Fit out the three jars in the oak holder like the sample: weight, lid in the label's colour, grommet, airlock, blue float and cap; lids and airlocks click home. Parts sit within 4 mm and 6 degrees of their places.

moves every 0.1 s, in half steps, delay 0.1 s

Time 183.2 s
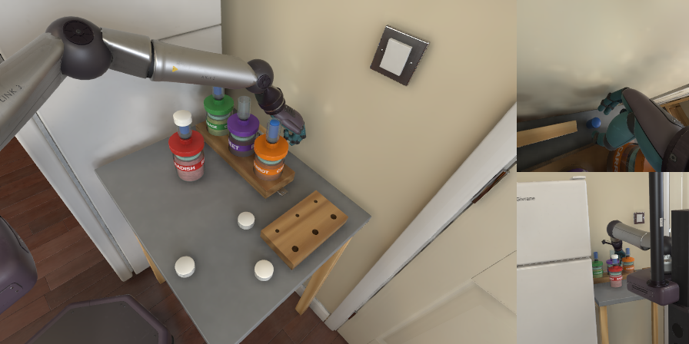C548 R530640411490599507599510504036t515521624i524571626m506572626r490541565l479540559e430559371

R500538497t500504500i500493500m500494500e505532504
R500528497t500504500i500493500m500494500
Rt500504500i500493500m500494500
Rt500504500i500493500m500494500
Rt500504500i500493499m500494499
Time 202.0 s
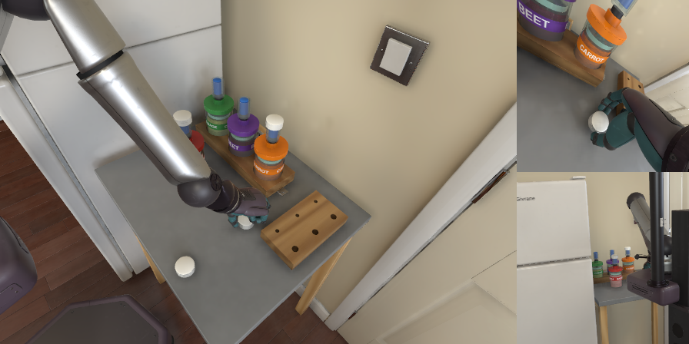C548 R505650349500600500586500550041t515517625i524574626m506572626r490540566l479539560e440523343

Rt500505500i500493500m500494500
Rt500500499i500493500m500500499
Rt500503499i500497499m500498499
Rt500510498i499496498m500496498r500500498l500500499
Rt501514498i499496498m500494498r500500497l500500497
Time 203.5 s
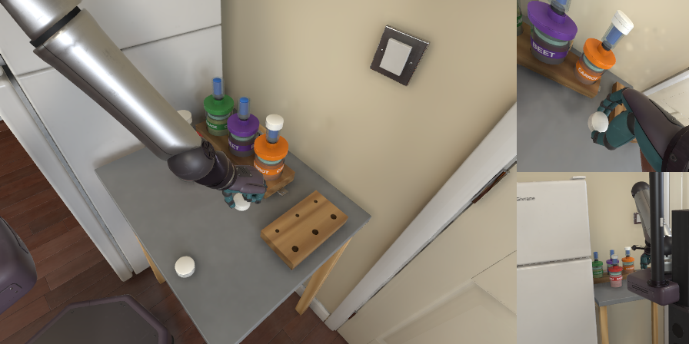C548 R500631355499600500586501552035t515519624i524569625m507569625r490541557l479540552e430507330

R464404566500496497500t501512498i499494499e433450463
R469416565500496497500t501515498i499493499m499493498r499501499l500501499e418470514
R467418577500494500500t501511498i500494499m499494498r499501499l500501499e403484547
R467412589m500494498e394492561
R473406602498496501500t500510498r500501499
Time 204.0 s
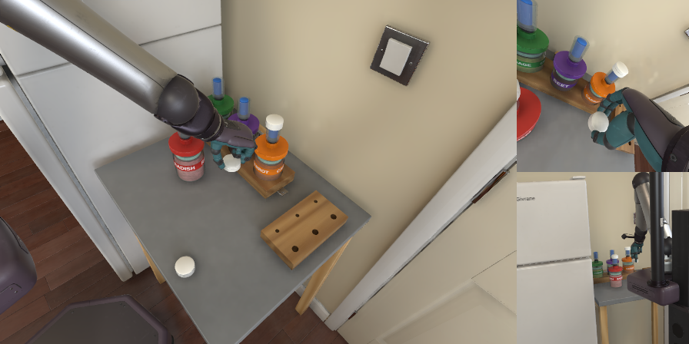C548 R494614370500600501584500555035t516519624i524569626m506569625r490542556l478542551e414500330

R483406612500496500500
R502412620500496500500
R517420624500496500500
R533434625500496500500
R542448623500496500500
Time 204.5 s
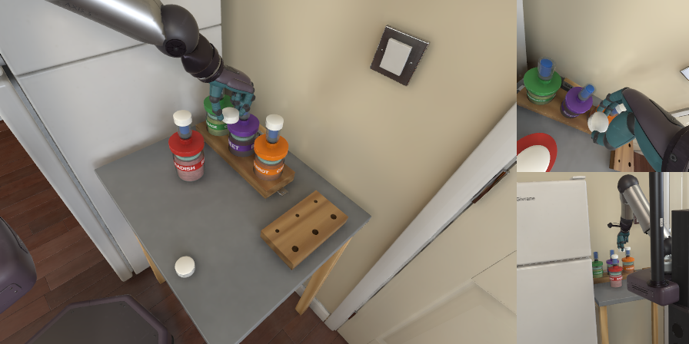C548 R494597393500600500582500557035t515519624i524569626m506569625r490543555l478542551e402504343

R541476602
R533502575e525550554
R521514542t501512498e519534536
Re510520520
hold
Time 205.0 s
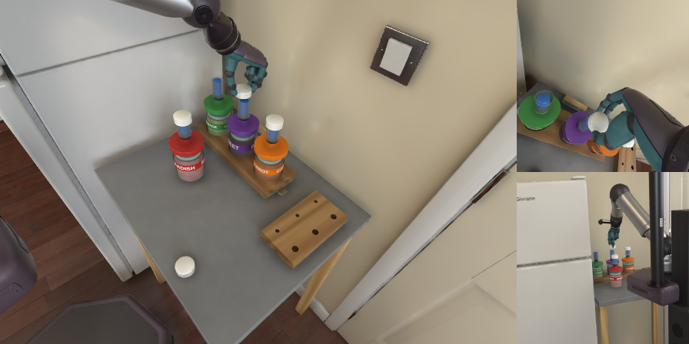C548 R500596408500600500581500558035t515519624i524569626m506569625r490543555l478542551e405513353

hold
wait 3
R499498498500498500500
hold
hold
Rt502511498i498495499
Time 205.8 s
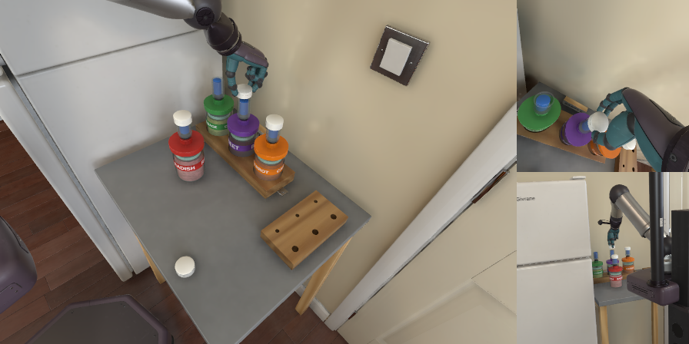C548 R500596408500600500581500559035t515519624i524569626m506569625r490543555l478542551e406513353

hold
hold
R502508499502500499500
R502518499
R503524498t500511498
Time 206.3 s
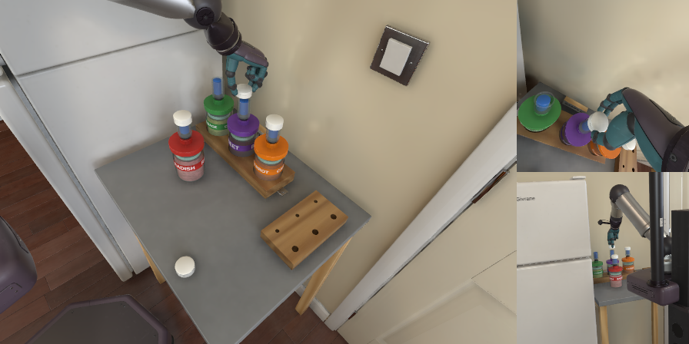C548 R500596409500600500581500559035t516519624i523569626m506569625r490543555l478542551e406513353

R502524499
R500524497
R500524497
hold
Rt499512498i500494498
